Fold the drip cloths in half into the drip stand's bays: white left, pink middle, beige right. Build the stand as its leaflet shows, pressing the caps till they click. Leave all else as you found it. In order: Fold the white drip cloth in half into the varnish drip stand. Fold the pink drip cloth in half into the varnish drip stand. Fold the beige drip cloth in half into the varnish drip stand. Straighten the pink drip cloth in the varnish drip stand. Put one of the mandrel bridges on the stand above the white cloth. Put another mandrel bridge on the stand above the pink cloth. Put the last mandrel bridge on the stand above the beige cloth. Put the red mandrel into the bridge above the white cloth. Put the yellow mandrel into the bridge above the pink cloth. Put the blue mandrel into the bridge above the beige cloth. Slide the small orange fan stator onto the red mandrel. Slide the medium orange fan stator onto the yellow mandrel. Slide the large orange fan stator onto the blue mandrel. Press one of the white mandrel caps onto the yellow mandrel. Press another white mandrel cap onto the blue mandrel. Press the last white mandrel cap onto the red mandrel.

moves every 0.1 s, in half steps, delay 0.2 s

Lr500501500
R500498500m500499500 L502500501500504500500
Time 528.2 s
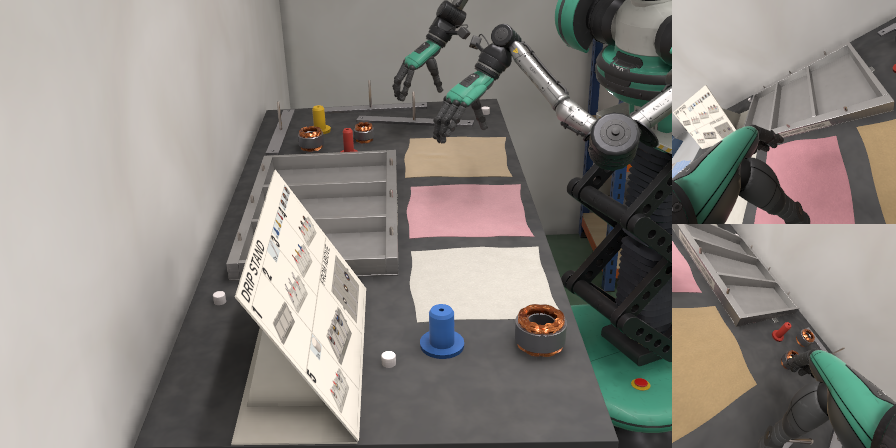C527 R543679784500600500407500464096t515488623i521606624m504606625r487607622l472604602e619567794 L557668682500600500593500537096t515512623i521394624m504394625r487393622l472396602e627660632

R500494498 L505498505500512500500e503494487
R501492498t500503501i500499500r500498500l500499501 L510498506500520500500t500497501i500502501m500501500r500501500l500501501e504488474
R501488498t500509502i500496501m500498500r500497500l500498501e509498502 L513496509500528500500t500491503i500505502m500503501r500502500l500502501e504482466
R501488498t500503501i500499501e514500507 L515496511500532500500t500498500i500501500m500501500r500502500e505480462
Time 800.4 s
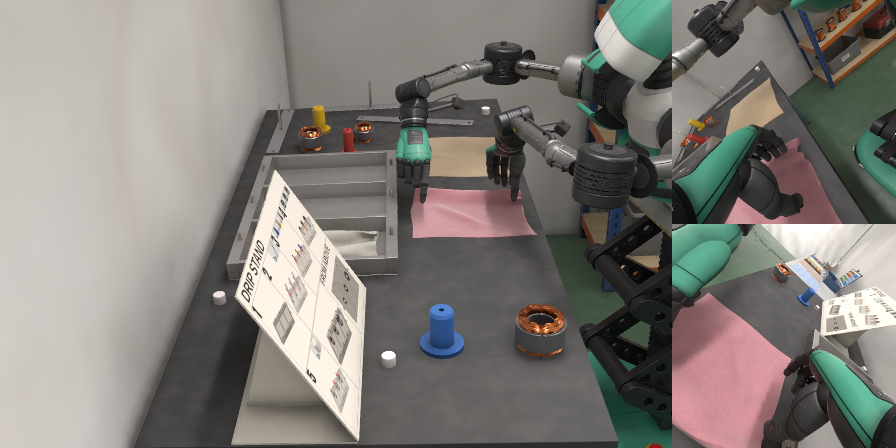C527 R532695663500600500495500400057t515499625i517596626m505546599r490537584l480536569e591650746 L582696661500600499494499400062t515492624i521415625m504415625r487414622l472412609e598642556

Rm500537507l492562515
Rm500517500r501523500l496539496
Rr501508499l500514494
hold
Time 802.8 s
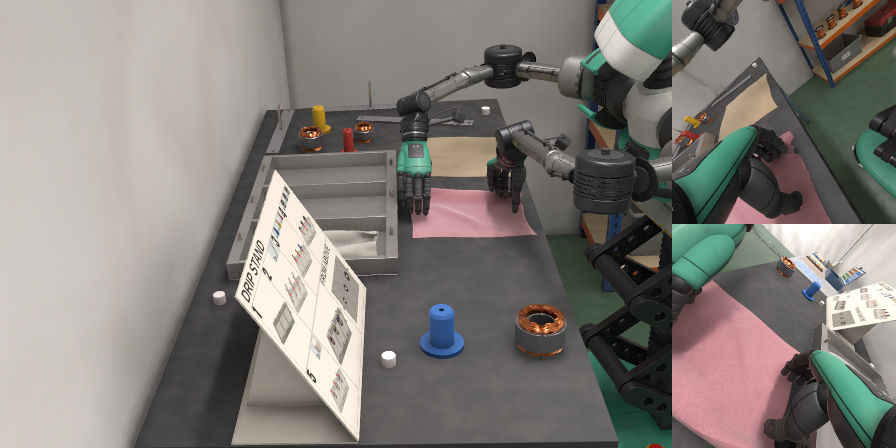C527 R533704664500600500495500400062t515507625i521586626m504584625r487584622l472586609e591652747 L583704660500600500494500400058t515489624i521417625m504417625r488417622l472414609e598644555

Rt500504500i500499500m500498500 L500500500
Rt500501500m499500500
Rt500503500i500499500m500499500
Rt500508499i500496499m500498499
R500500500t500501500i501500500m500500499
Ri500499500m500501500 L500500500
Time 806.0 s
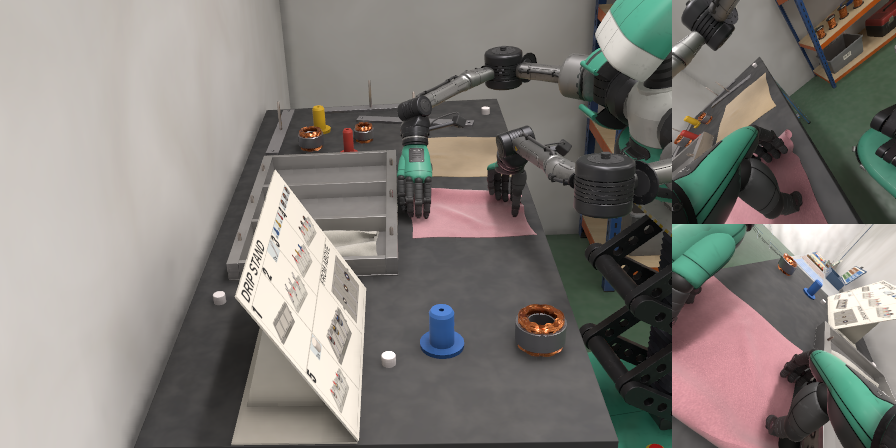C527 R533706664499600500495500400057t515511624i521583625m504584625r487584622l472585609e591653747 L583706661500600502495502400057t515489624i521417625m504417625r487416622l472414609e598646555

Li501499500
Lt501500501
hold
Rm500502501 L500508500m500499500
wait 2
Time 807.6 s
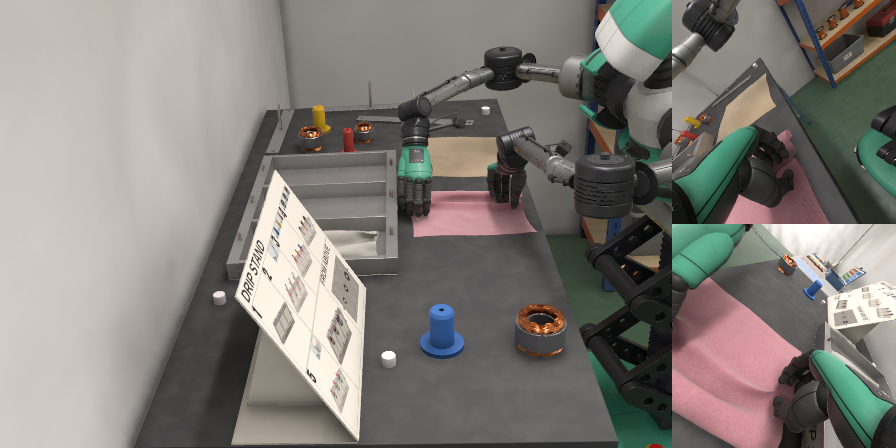C527 R533706664499600500495499400021t516536621i521570624m504575624r487573622l472576609e591654747 L583706661500600502495502400018t517461619i521427624m504428624r487427622l472425609e598646555

Rt499486502i501507501m500501501 Li500496501
Rt499488502i501507501m500501501r500502500 Lt499510501i500496500
R501512504t499488502i501506501 Lt499509501i500495500
Rt499488502i500506501 Lt500510501i501495500
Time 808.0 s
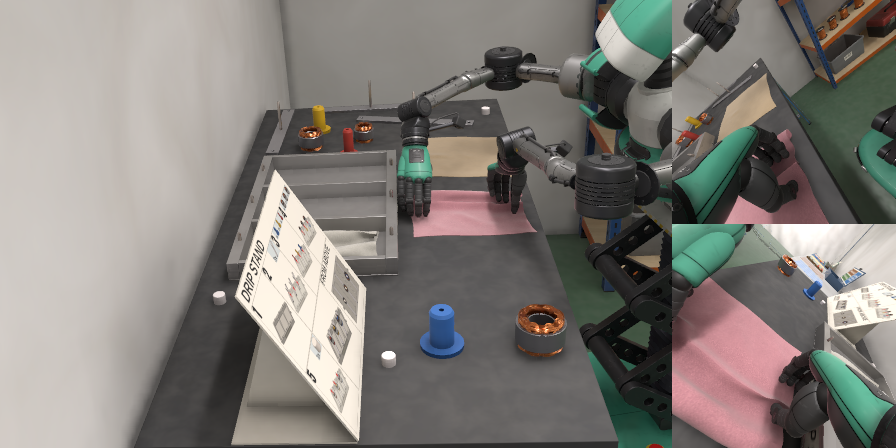C527 R533706664499600499495499400035t516525623i521573625m504576625r487576622l472578609e591654747 L583706661500600502495502400036t515476624i521426625m504424625r487423622l472422610e598646555

Rt500493502i500501501m500499501r500498500l500499500 Lt500509501i501497501m500502500r500502500l500502500
R499514504t500493501 Lt500510501
Rt500496501i500498500m500498500r500497500l500497500 Lt500505501i500500501m500503500r500503500
Rt500503500i500497500r500494500l500493500 Lt500497500i500501500m500501500r500505500l500505500
R499514504501500498500t501512498i500492499m500496499 Lt501485498i500507499m500503500
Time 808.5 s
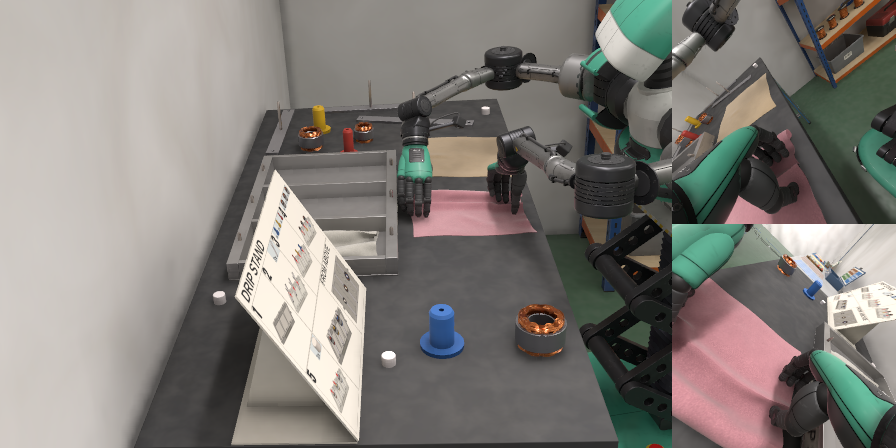C527 R533706664499600500495500400038t515522624i521575626m504575626r487576622l472578609e591654747 L583706661500600502495502400039t515479624i521425625m504425625r487424622l472422609e598646555

Rt501518496i500489498m500494499r500496500 Lt502476494i500513498m500505499r500504500
R499512504t501520495i499487498m500493499r500498500 Lt502472491i500516496m500507498l500502500
Ri499487497m500494499r500497500l501497500 Lt502482494i499517497m500507499r500504500l500504500
R501512506t500504499m500496499r500496500l500496500 L499510496t500496500i499512498r500505500l500505500
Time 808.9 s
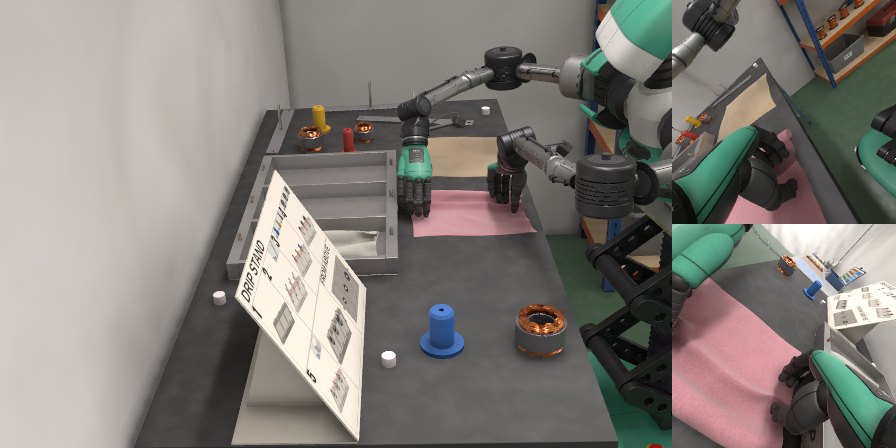C527 R533706663499600499495499400022t516535622i521574625m504571625r487569622l472571609e591654747 L583706661500600502495502400019t516462621i521427625m504430624r487430622l472427609e598646555

Rt500498502i500491499m500497500r500496500l500495500 Lt499504503i500506499r500505500l501505500
Rt500498501r500497500 L499510496t499507504i500505500m500502500r500505500l501505500
R499512504t500502500i500493499m500497500r500497500 Lt499508503i500503500m500501500r500504500l500504500
Rt500505498i500492498m500496499r500497500l500498500 Lt499505502r500503500l500503500
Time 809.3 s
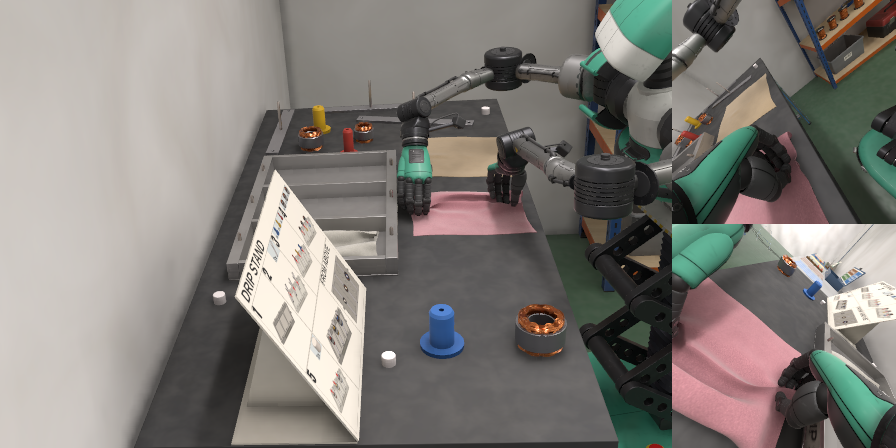C527 R533706664499600499495499400010t516541621i520566624m504567624r487565622l472567609e591654747 L583706661500600502495502400004t517454619i521436624m504435624r487435622l472433610e598646555

Rl500498500 L499512496i500504499r500502500l500502500
R500514506t501507498i500491498m500496500r500498500l500498500 Lt500498500i500505499m500501500
Rt502513494i500486496m500495499 Lt501490497i500509498m500503500
Rt502516492i500484495m500495498l500498500 Lt502481492i500514496m500506499
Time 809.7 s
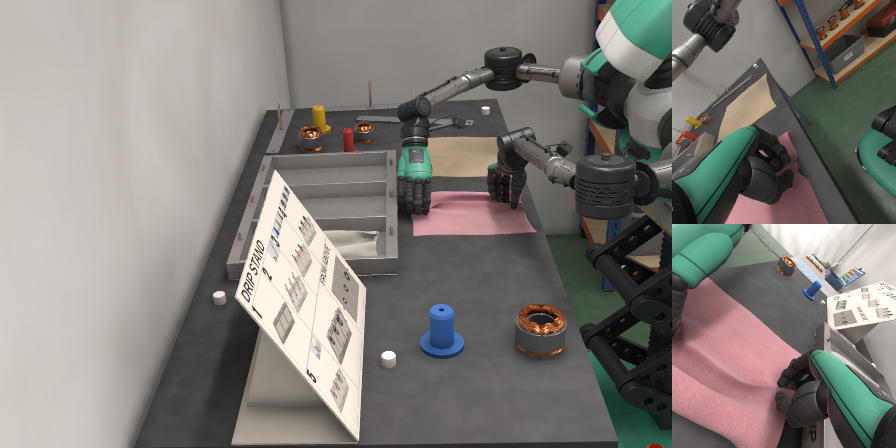C527 R533706664499600499495499400006t516543620i521565624m504563624r487562622l472564609e591654747 L583706661500600502495502400009t516460621i521436624m504436624r487439622l473437610e598646555

Rt502517492i499482495m500495498r500498500 Lt503480490i500516495m500507498r500501500l500501500
L499510494t502483491i499517495m500507498r500502500l500502500
Rt502516492i499482494m501494498r500498500l501498500 Li499517494r500503500l500503500
R500514506t502517491i500481493m501493498r500498500l501497500 L499512496i499517494m501507498
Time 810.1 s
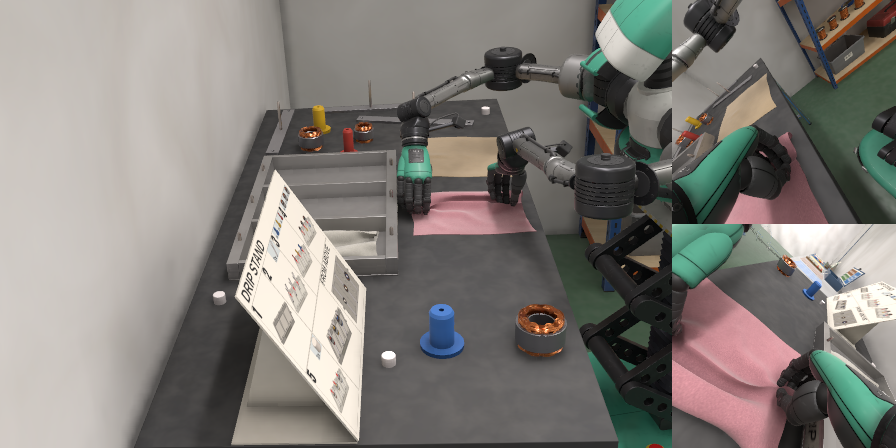C527 R533706664499600499495499400000t517548619i521563625m504561623r487560622l472562609e591654747 L583706661500600503495502400000t517448617i521438624m504439624r487440622l473438609e598646555

Rm501492498r500498500 Lt502488494i500518494r500503500l500503500
hold
R501512504t501517491i499481493r500499500l500499500 Lt502487493i500518493m500505498r500502500
Rm500492497r500499500 L499510494t502486492i499519493m500506498r500502500l500502500
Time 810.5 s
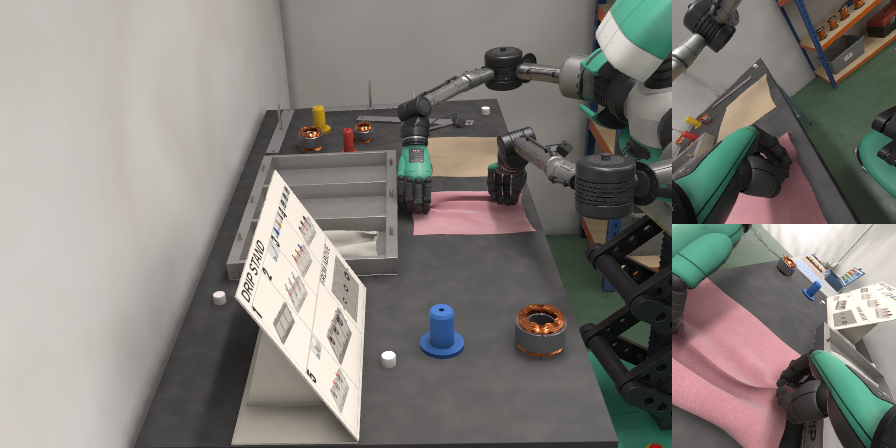C527 R533706664499600499495499400000t518548619i521563625m504561624r487558622l473559609e591654747 L584706661500600503495503400000t517447617i520439625m504443623r487443622l472441610e598646555

Rt501518491i499481493 Lt502485492
R500514506
Rm500491497r500499500l500499500 Li499520492m500505498r500501500l500501500
Rt501518490i498480493 L499512496t502484491r500502500l500501500
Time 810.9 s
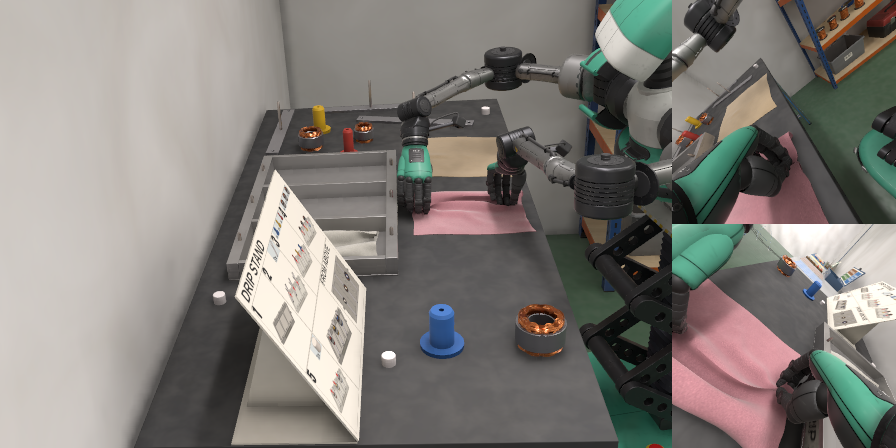C527 R533706664499600499495499400000t518549619i522562625m504561624r488557622l473558609e591654747 L583706661500600502495502400000t517447618i521440625m504445623r487445622l472443610e598646555

R501514504r500499500 Ll500501500
Rt501518490i498479493r500499500l500499500 Lm500505498l500501500
Rm501493498r500499500 Lt501483490i497520492
R499514504t501519490r500499500l500499500 L503512495498502499500m500505498l500501500
Ri499478492r500499500l500499500 Li498521492r500501500
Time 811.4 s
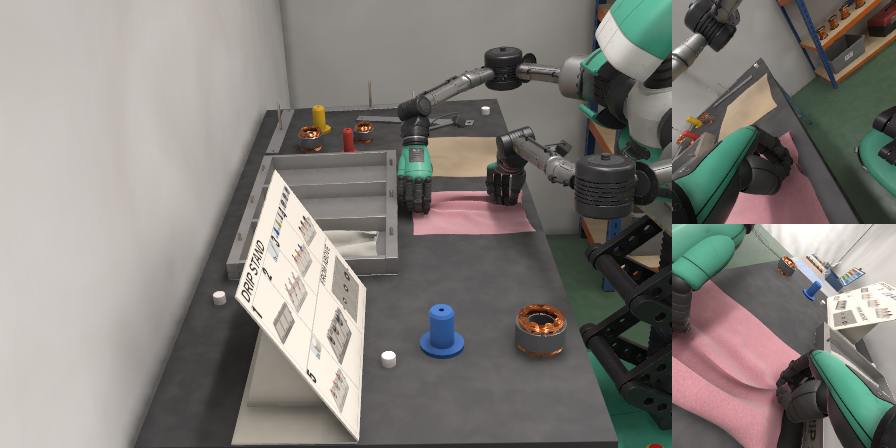C527 R533706664499600499495499400000t518549619i521562626m504557624r488555622l473557609e591654747 L583706661500600502495502400000t518447619i522440625m504446623r487447622l472445610e598646555

Rt502520489m500493497r500498500l500499500 Lm501504498
Rl500499500 Ll500501500
Rl500499500 Lt500510507i502500500m500500503r500505500l500506500
Rm501493497 L495512497t499516507i502504500m500497503r500496500l500499500
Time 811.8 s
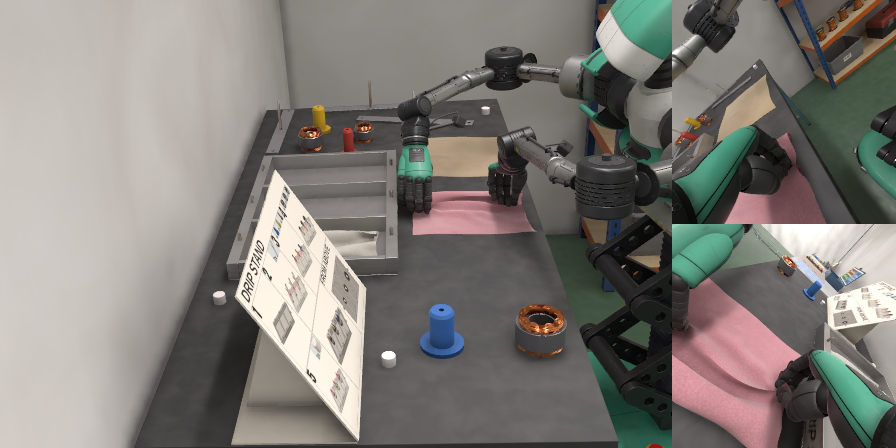C527 R533706664499600499495499400000t518550619i524561626m504556624r488554622l472556609e591654747 L584706661500600503494503400000t515445618i519441625m504448623r487448622l472446610e598647555

Ri496479492l500499500 L495510497t499515505i502505500l500495500
Rt501519489 L500508498t499513502m500496500r500494500
L499506496496500499500t500510501i500503499m500496500r500495500l501494500
Rt501520489 L499502496i500504498m500498500r500498500l501497500
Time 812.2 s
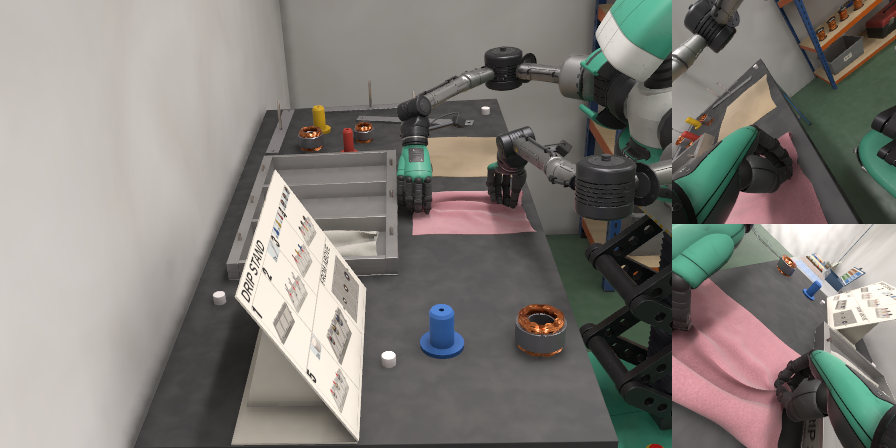C527 R533706664499600499495499400000t518550619i524561626m504555624r488553622l472555609e591654747 L583705661500600503494503400000t515457624i521441626m504445625r487445622l472444610e598647555

L499500496496500499500t500512500i500499498m500494500r500494500l500493500
Ri496478491r500499500 L499496496496500501500t500509501i500498499m500498500r500498500l500497500
Rm500493497l500499500 L497494497500500500500t500509500i500491501m500493500r500493500l500493500
L497496495t500501500i500494501m500497500r500497500l500497500
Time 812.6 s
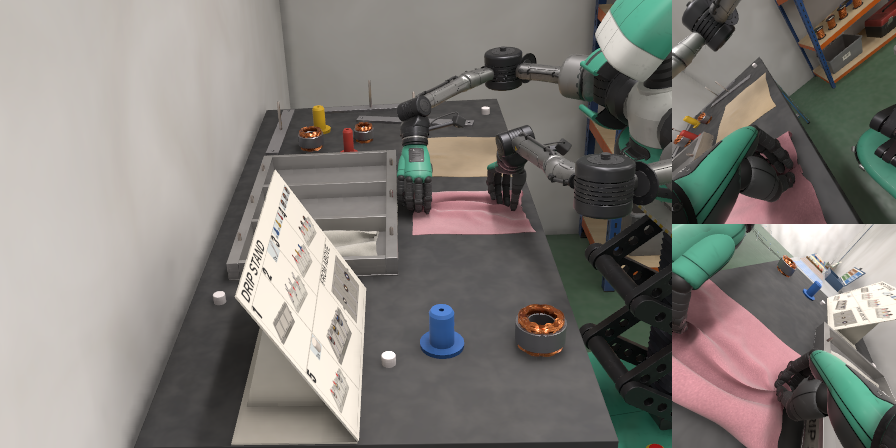C527 R533706664500600499495499400000t518550620i523561626m504556624r488553622l472554609e591654747 L583705660500600500494500400011t515468624i521443624m504440625r487440622l472438610e598646555

L497502495502500500500t500503500i500492501m500493500r500493500l500494499
L497506497
Rm501493497 L496506499502500500500
L496506501r500499500
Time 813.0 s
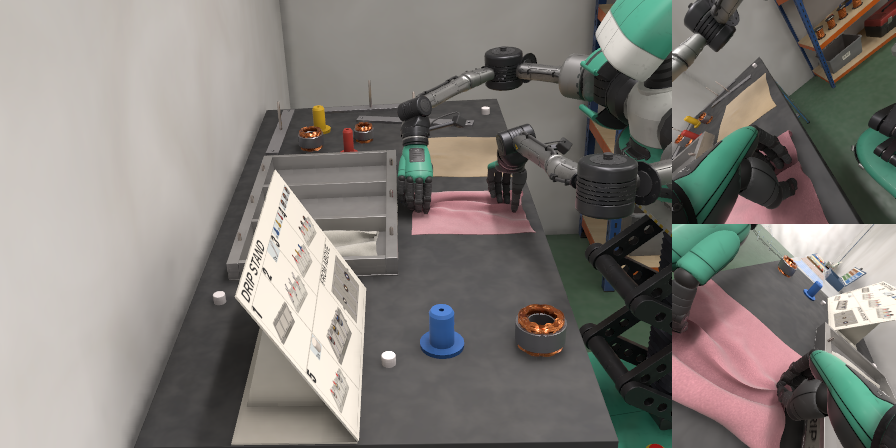C527 R533706664500600499495499400000t516551620i519561626m503555624r488552622l472554609e591654747 L583704659500600501494501400022t515472624i521435626m504435625r487435622l472433609e599646554

hold
hold
hold
hold
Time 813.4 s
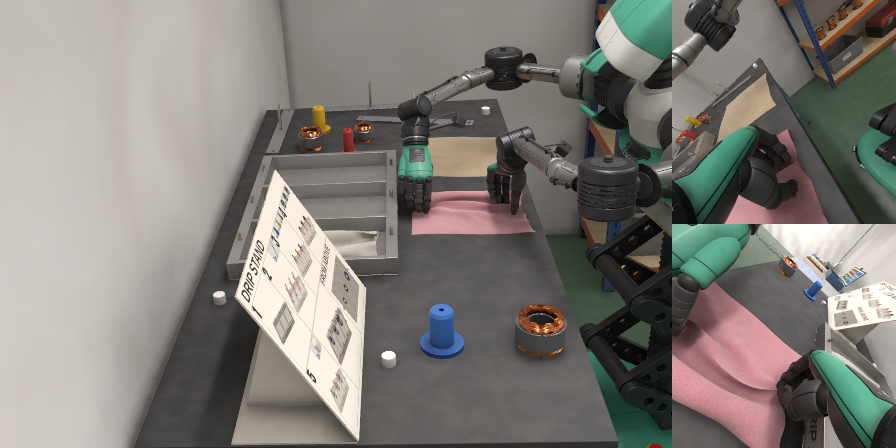C527 R533706664500600499495499400000t516551620i519561626m503555624r488552622l472554609e591654747 L583705659500600502494502400027t515474624i521433626m504432625r487431622l472430609e599647554

hold
Li499499499
hold
L496502501
hold
Li501500501
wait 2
Li500501500
L498506500
hold
L498508499
hold
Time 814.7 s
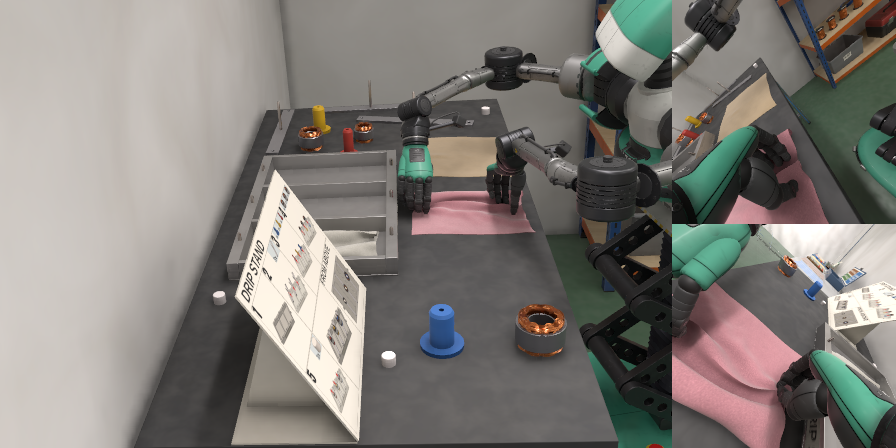C527 R533706664500600499495499400000t516551620i519561626m503555624r488552622l472554609e591654747 L583705659500600502494502400028t515474624i521432626m504432625r487431622l472430609e599647554

hold
Lt499500500i500501499
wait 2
Lt499500500
Lt499502500i500497501m500498500r500498500l500497500
Lt499503500
Lt499505500i500496500m500497500r500497500l500497500
Lt499506500i500494500m500497500r500497500l500497500
Lt499507501
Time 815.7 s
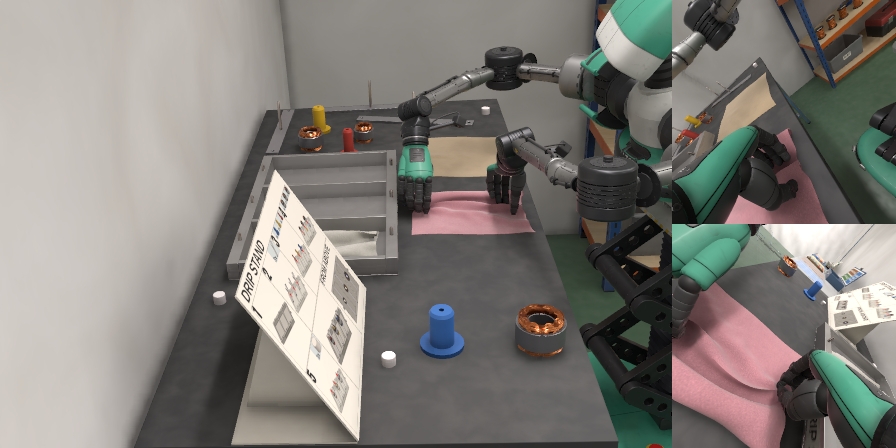C527 R533706664500600499495499400000t516551620i519561626m503555624r488552622l472554609e591654747 L583706659500600502494502400028t515475624i521432625m504430625r487429622l472427609e599647554

Lt499507501i500495501m500498500
L498508499t499510501i500493501m500496500r500498500l500497500
Lt499511501
Lt499512501i500493500m500498500
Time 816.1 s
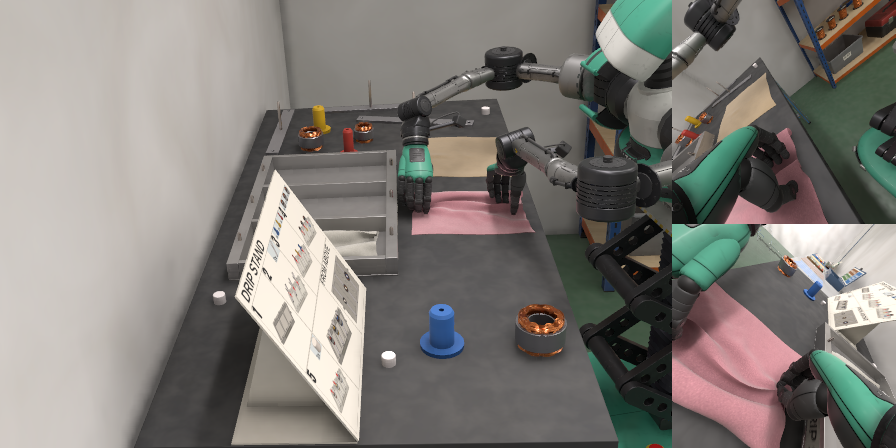C527 R533706664500600499495499400000t516551620i519561626m503555624r488552622l472554609e591654747 L583706660500600502494502400033t515476624i521428625m504428625r487427622l472425609e599647554

Lt499512501
Lt500514501i500493500m500498500r500497500l500498500
Lt500515500
Lt500517500i500496500m500497500r500496500l500497500
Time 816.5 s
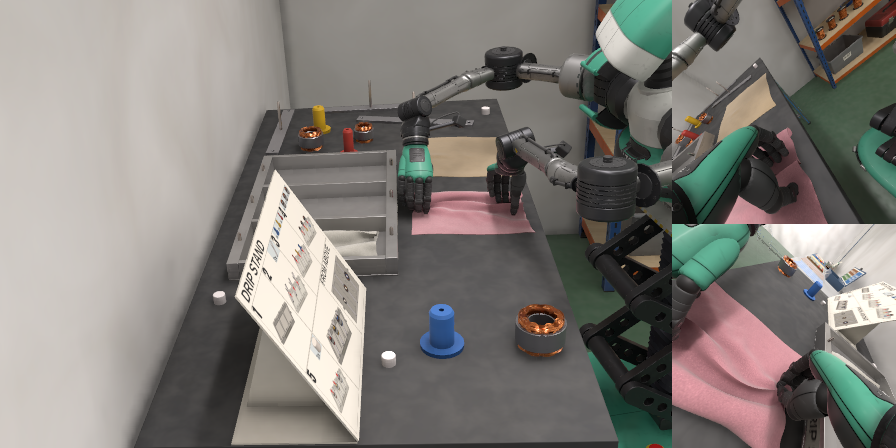C527 R533706664500600499495499400000t516551620i519561626m503555624r488552622l472554609e591654747 L583706660500600502494502400041t515479624i521421625m504425625r487425622l472422609e599647554

Lt500517500i500497500m500497500l500497500
Lt500516500i500496500m500496500r500496500l500496500
L497508497498500499500t501515500i500496500
Lt501516500i500495500m500496500r500496500l501498500
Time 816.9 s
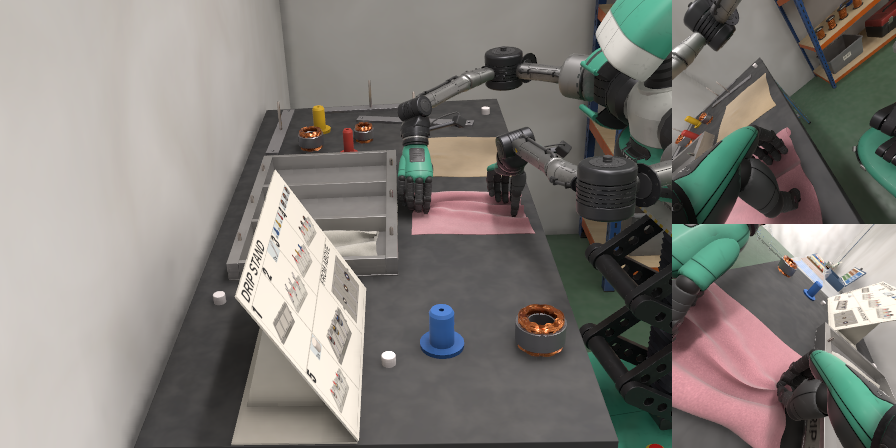C527 R533706664500600499495499400000t516551620i519561626m503555624r488552622l472554609e591654747 L583706660500600502494502400052t514486624i521418625m504421625r487421622l472419609e599647554

Lm500496500r500497500l500498500
Lt501509499i500494500m500494500r500495500l500495500
L496508501t501504500i500499501m500499501r500498500l500497500
Lt500489501i500505500m500503500r500505500l500505500
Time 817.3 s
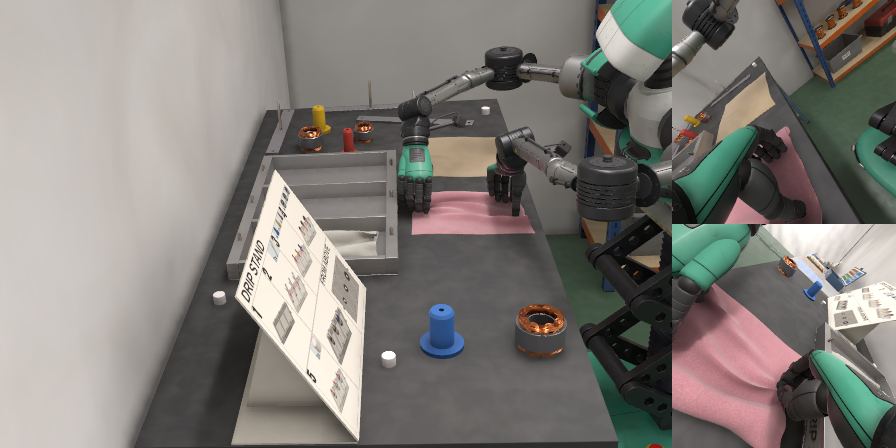C527 R533706664500600500495500400000t516550620i519561626m503555624r488552622l472554609e591654747 L583706659500600501494501400070t515501624i521415625m504418625r487417622l473415609e599647554

Lt501475500i500511499m500507499r500508500l500508500
Lt501463497i499517498m500509498
L498508500t502465496i499517498m500508499r500503500l500503500
Lt502475496i500510499m500506500r500504500l500503500
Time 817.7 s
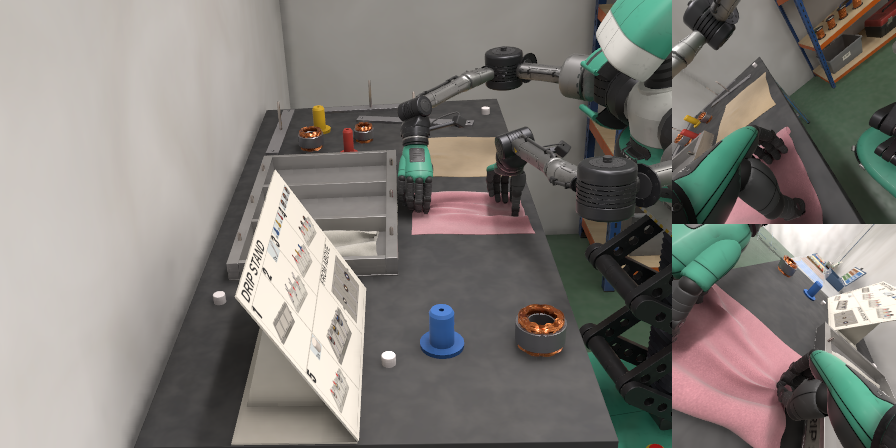C527 R533706664500600500495500400000t516550620i519561626m503555624r488552622l472554609e591654747 L583706659500600501494501400052t515490625i521424625m504423624r487422622l472420609e599647554

L499504504t501493499i500498501m500499501r501500500l500499501
L498500500t499516503i500487502m500490502r500493500l500494501
Lt498526503i500480502m500485501r500488500l501492500
L500500500t499522501i501480501m500486501l500491499
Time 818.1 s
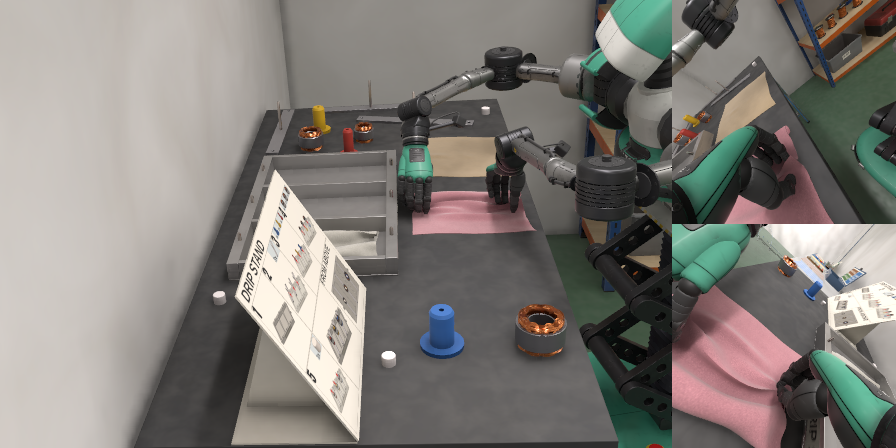C527 R533706664500600499495499400000t516551620i519561626m503555624r488552622l472554609e591654747 L583706659500600501494501400025t516469622i520432624m504426624r488423622l472420610e598647554

Lt500516500i501485500m500492500l500494499
Lt500511499i501490499m500498500
Li500498500
Lm500498500r500497500l500498499
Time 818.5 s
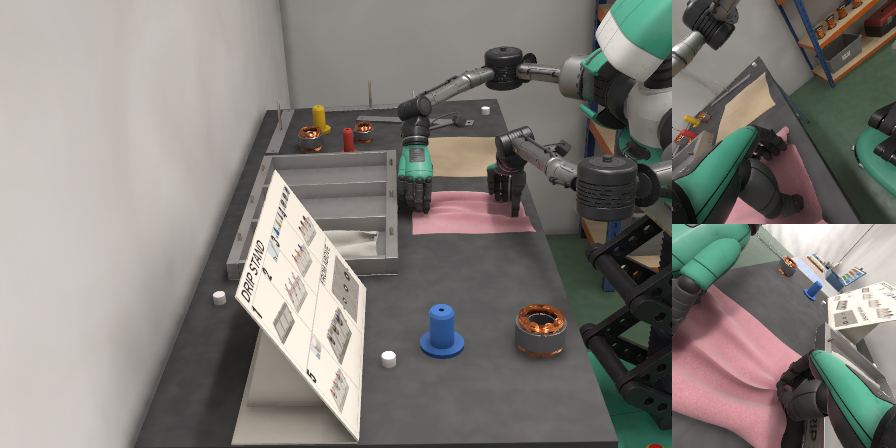C527 R533706664500600499495499400000t516551620i519561626m503555624r488552622l472554609e591654747 L583706659500600501494501400071t515496624i521408625m504412625r487412622l472410609e599647554

L496504501t500499500m500497500
L496506501i500501500
L498508500t500498501l500500501
Ll500499500
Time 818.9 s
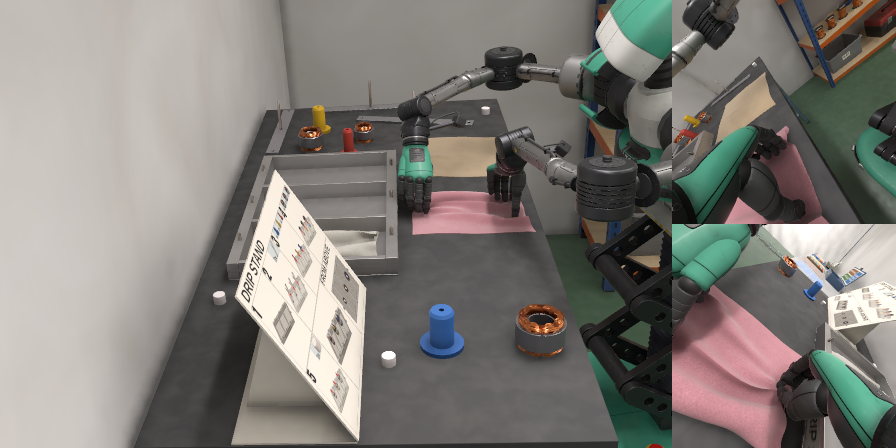C527 R533706664500600500495500400000t516550620i519561626m503555624r488552622l472554609e591654747 L583706659500600501494501400073t515498624i521409625m504411625r487410622l472408608e599647554

Lt500498501i500501500m499496501
Lt501497500
Li499502500
hold
Lm499496500
Li500501500m499495500
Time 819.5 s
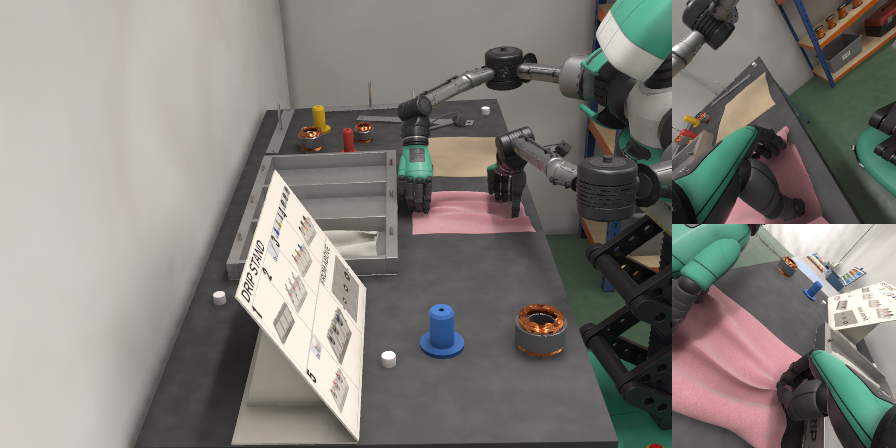C527 R533706664500600500495500400000t516550620i519561626m503555624r488552622l472554609e591654747 L583706659500600501494501400073t515498624i520410625m504411625r487409622l472407608e599647554

Lt501497501
Lt501496501
Lt501497500m500498500r500502500l500503501
Lt501490500i500505500m501503500r500506500l500506501
Lt501479499i500511500m501506500
Lt502466497i500517500m500510500l500503500
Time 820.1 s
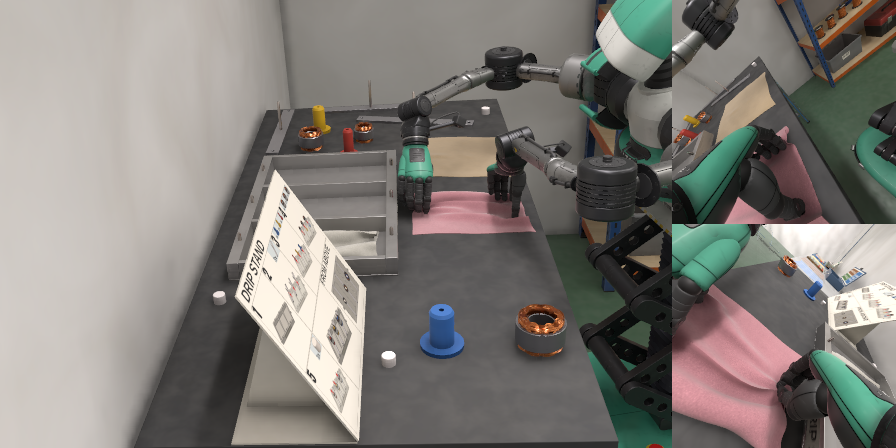C527 R533706664500600500495499400000t516550620i519561626m503555624r488552622l472554609e591654747 L583706659500600501494501400073t515498624i521410625m504409625r487411622l472409609e599647554

L498510500500500500500t503462493i500520498m500512499r500503500l500503500
Li500518498m500512499r500508500l500507500
L498508499t501489497i500516498m500510499r500510500l500507500
Lt499505502i500509499m500504500r500505500
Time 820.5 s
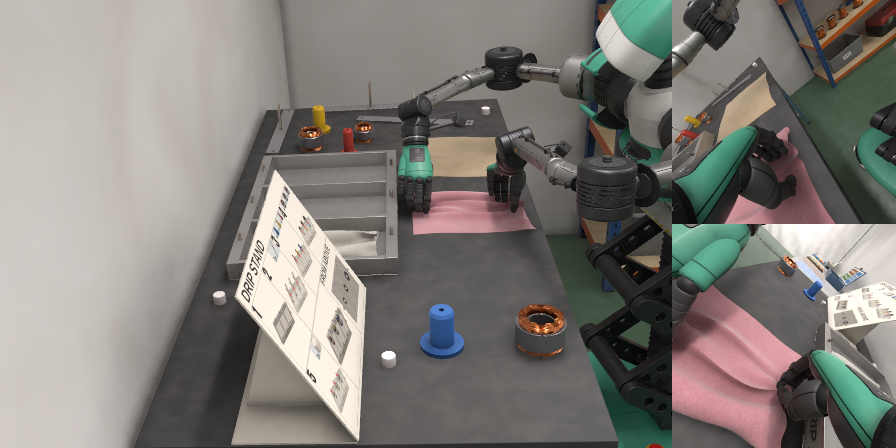C527 R533706664500600499495499400000t516551620i519561626m503555624r488552622l472554609e591654747 L583706660500600502494502400027t517463620i521421625m504420624r487417622l472416609e599647554

Lt498517505i500501500m500500501
Lt498526505i500493501m500494501r500496500l500497500
Lt499516503i500497501m500499501r500501500l500501500
Lt499512502i500495501m500497501r500499500l500499500
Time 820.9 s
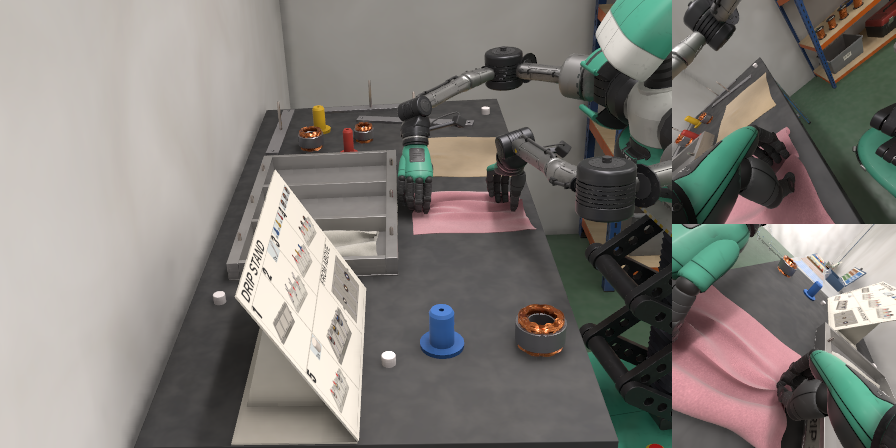C527 R533706664500600499495499400000t516551620i519561626m503555624r488552622l472554609e591654747 L583706660500600502494502400027t516469622i521427625m504426624r487423622l472421609e599647554

Lt499507501i500497501m500501500r500502499l500502500
L498510499500500500500t500507501m500501500
Lt500504501i500500501m500503501r500503500l500503500
L497508497t500499500i500501500m500501500r500506500l500507500
Lt500492499i500504499m500502499r500506500
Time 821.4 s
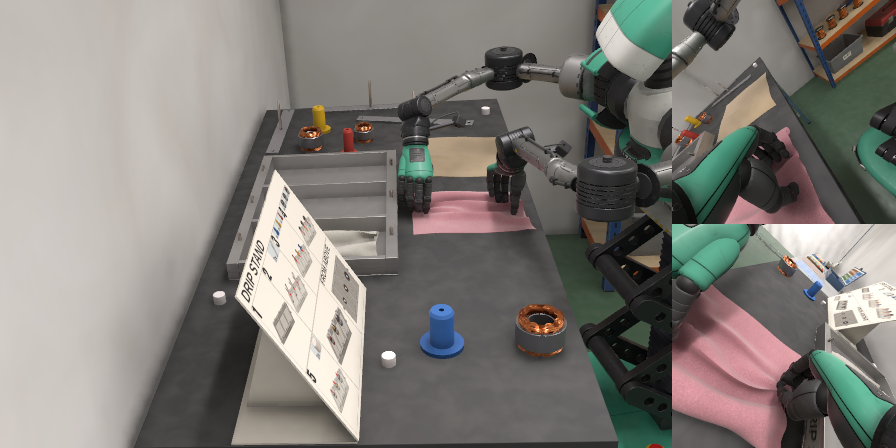C527 R533706664500600499495499400000t516551620i519561626m503555624r488552622l472554609e591654747 L583706660500600502494502400038t515478624i521427625m504424625r487424621l472421609e599647554

Lt501489498i500506499m500503499r500505500l500505500
L498510499t500492499i500505499m500502500
Lt500495499
Lt500501501i500503500r500502500l500502500
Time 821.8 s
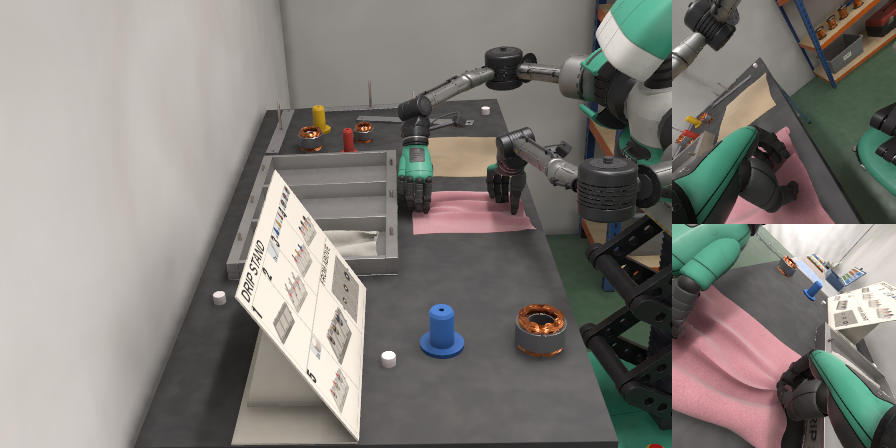C527 R533706664500600500495499400000t516550620i519561626m503555624r488552622l472554609e591654747 L583706659500600502494502400030t515472623i521428625m504427625r487431621l472429609e599647554

Lt500502501i500502500
Lt500503501
Li500502500m500501500r500502500l500502500
hold
L497508497t500502500
Lt500501500i500503500
Lt500499500i500504500m500501500
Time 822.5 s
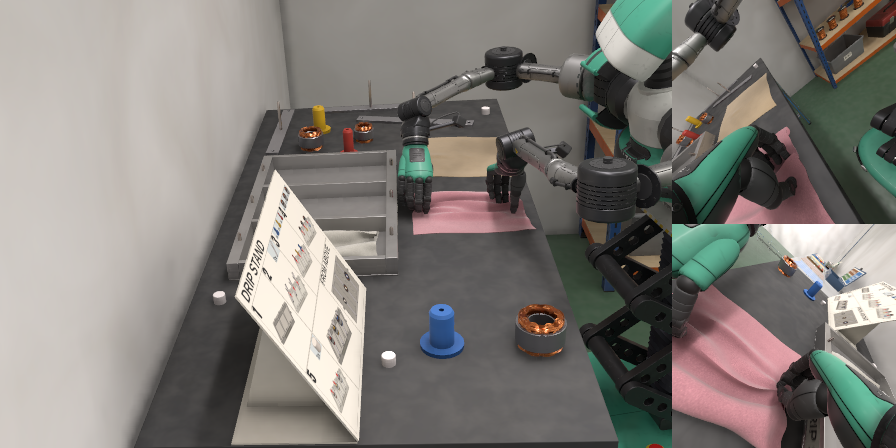C527 R533706664500600499495499400000t516551620i519561626m503555624r488552622l472554609e591654747 L583706660500600502494502400027t515471623i521429625m504429625r487434621l472432609e599648554

Lt501491498i500508499m500503499
L497508497500500498500t502481494i500514497m500506498
Lt503473489i500519495m500508498r500501500l500501500
L497508497t502478490i500519494m500508498r500502500l500502500
Lt501486494i499514496m500506499r500503500l500503500
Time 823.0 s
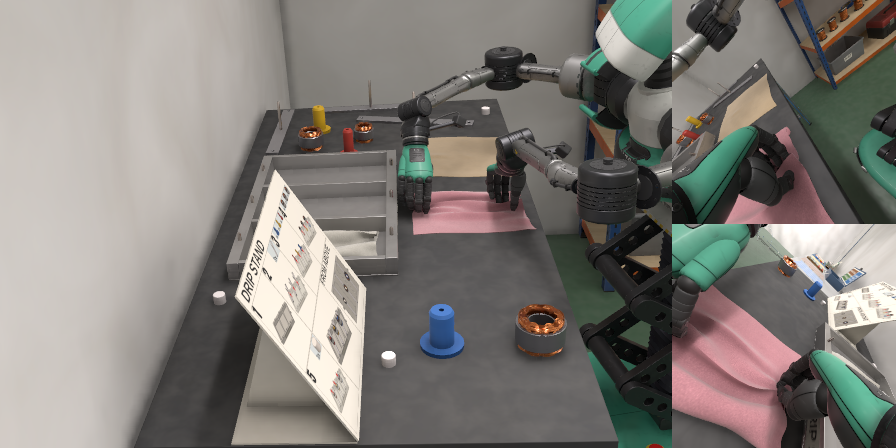C527 R533706664500600499495499400000t516550620i519561626m503555624r488552622l472554609e591654747 L583706660500600503494503400002t517454618i521438624m504435623r487435621l472433609e599648553

L498508499500500500500m500505499r500503500l501503500
Lt501486494i499515495m500506499r500504500l501504500
Lt502485493i500516495m500507499r500504500l500504500
Lt502484492i500517494
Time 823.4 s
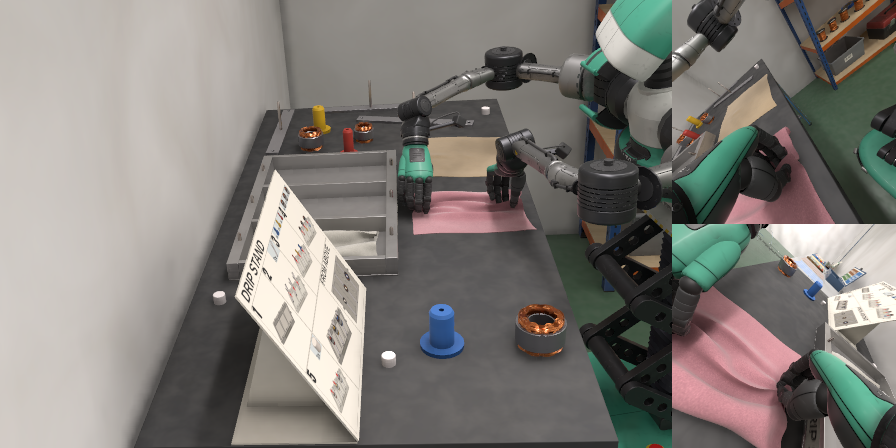C527 R533706664500600500495499400000t516550620i519561626m503555624r488552622l472554609e591654747 L583706660500600504495504400000t517452618i520438624m504438623r487438622l473436609e599648553

Li499518494m501507498r500502500l500502500
L500510498500500500500t502483491m501507497r500502500l500502500
Li499518493
L498510499t502482491m500507497r500502500
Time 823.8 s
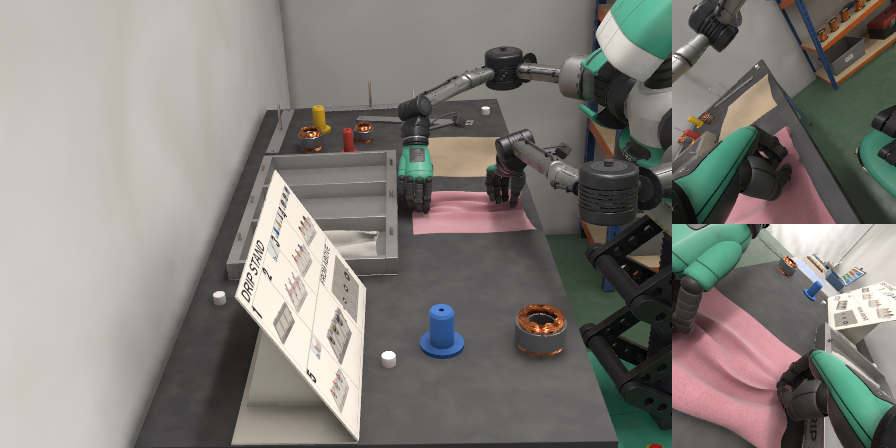C527 R533706664500600499495499400000t516551620i519561626m503555624r488552622l472554609e591654747 L583706660500600504495504400000t517453619i521439625m504439624r487442622l472440609e599648553

L498508499i499519493l500501500
Li499519493
Lt502482491m500508498
Lt502481490i500520492m500508497l500501500
Lr500501500
Ll500501500
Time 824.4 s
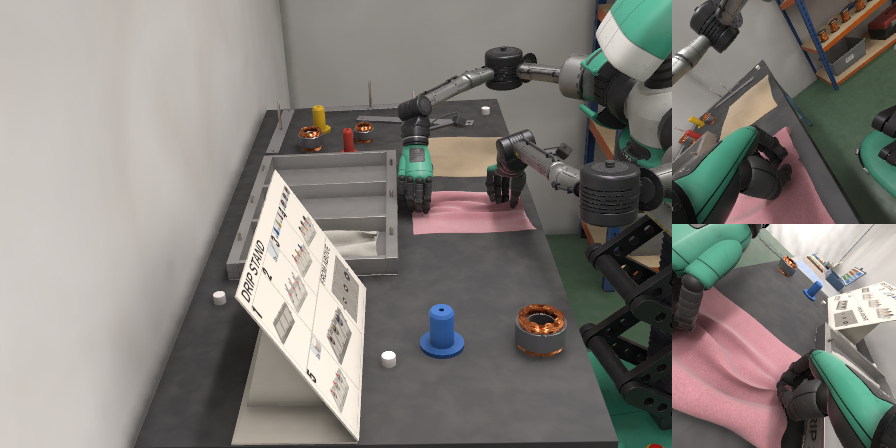C527 R533706664500600499495499400000t516550620i519561626m503555624r488552622l472554609e591654747 L583706659500600505495505400000t517452619i521439625m504440625r487444622l472442609e599649553

Lm501508497
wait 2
R495508503 L500504500t502480490
R495502503 L500496500
R495492503 L500486500i498521492r500501500
R497480503 L500476502m500509496l500501500
R500472500 L500472502498502500500t502480489
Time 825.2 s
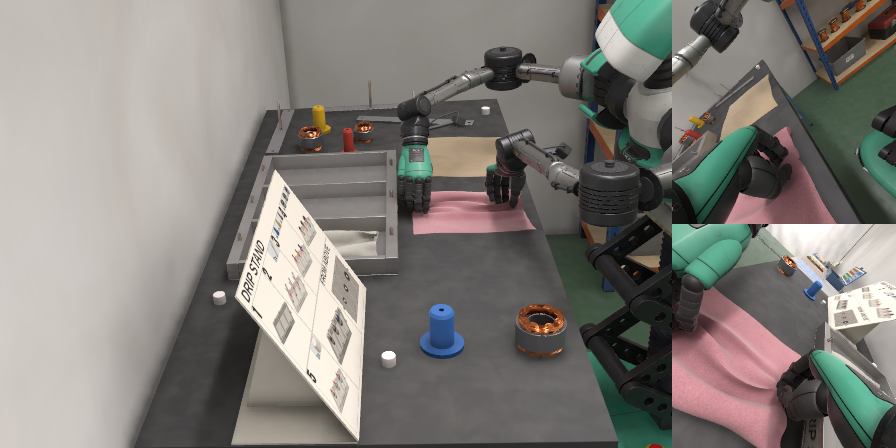C527 R533705664500600500495500400000t516550620i519561626m503555624r488552622l472554609e591653747 L582705659500600504495504400000t518452620i522438626m504440625r487445622l472443609e599648552

R502470500 L500470502496502501500i501522492m500509496r500501500
R500472500 L500472500496502499500
R500474500 L498472500t503479489i500522491l500501500
R500474500 L498474500496500499500m501510496r500501500
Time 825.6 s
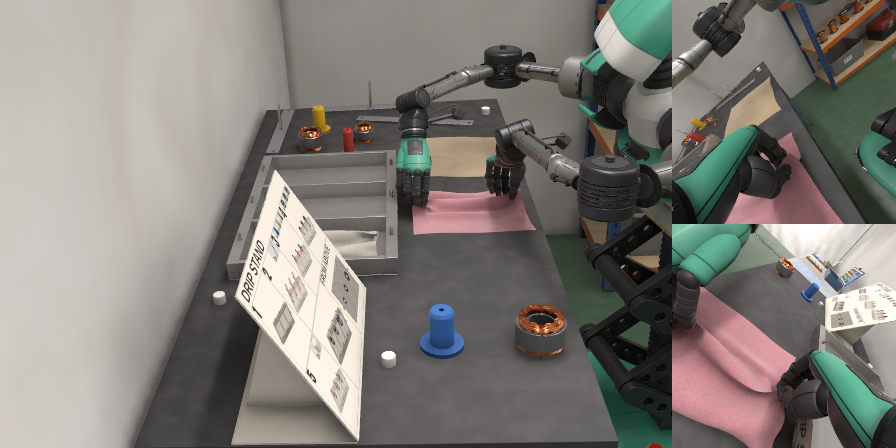C527 R532700664500600500495500400000t516550620i519561626m503555624r488552622l472554609e591652747 L582699659500600502494502400000t517452620i521439626m504440625r487446622l472444609e599645553

R502472500 L500472500i498522491
R502470500502500500500 L502472501498500500500t502478488
R500472500 L500472500e502484500
R500472500 L500472500e502484500
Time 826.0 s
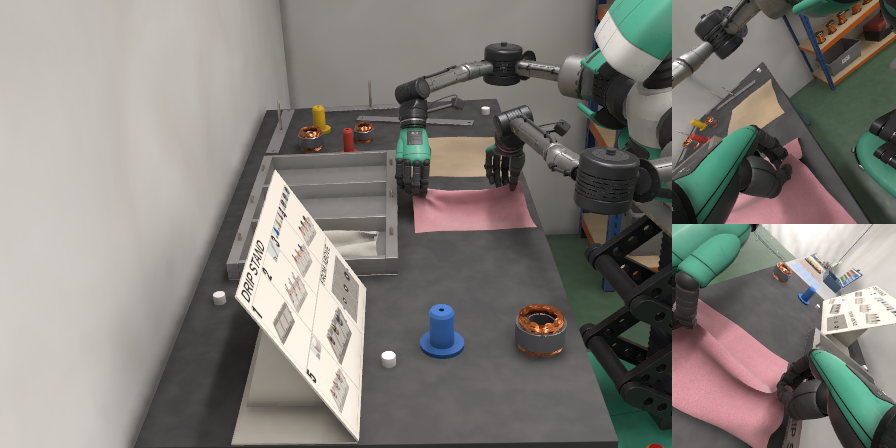C527 R532695664500600500495500400000t516550620i519561626m503555624r488552622l472554609e591651747 L582694659501600500493500400000t517452620i521439626m504440625r487446622l472444609e599643554

R500472500 L500472500e502488500
R500472500 L500472500e502490500
R500472500 L500472500e502490500
R500472500 L500472500e502488500
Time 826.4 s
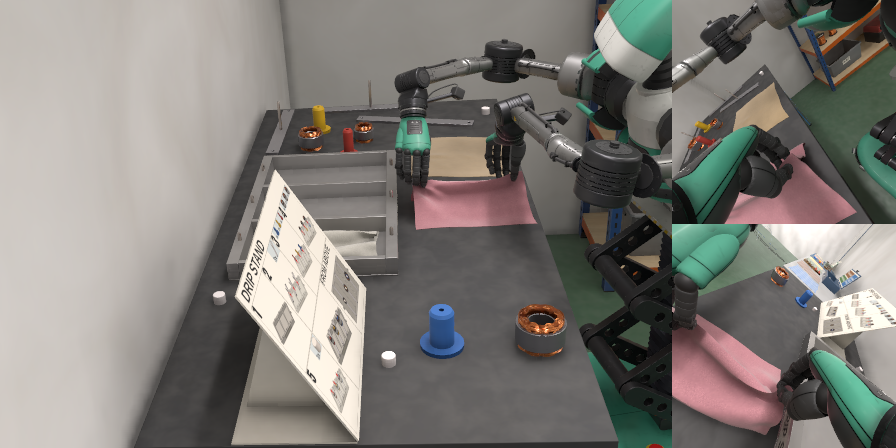C527 R532688664500600501495501400000t516550620i519561626m503555624r488552622l472554609e591649746 L582688659500600500493500400000t519453620i524439626m505440625r487447622l472445609e599640554

R500472500e500486498 L502472501l500501500e502486501
R502474500e497486495 L502474501
R501470498e497488495 L500472500
R502472500e497488495 L500472500
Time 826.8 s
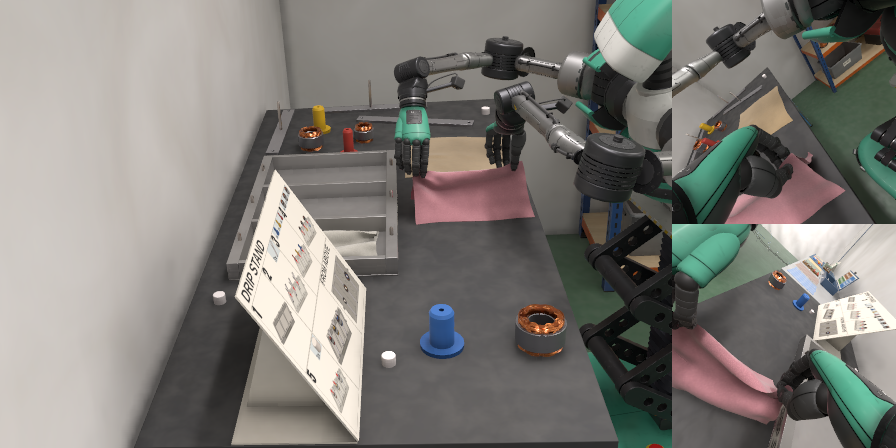C527 R532682665500600501495501400000t516550620i519561626m503555624r488552622l472554609e590645745 L582681659500600500494500400000t519453620i524439626m505440625r487447622l472445609e600637555

R500474500 L500472500
R500478500 L500478500
R500484500 L502484500
hold
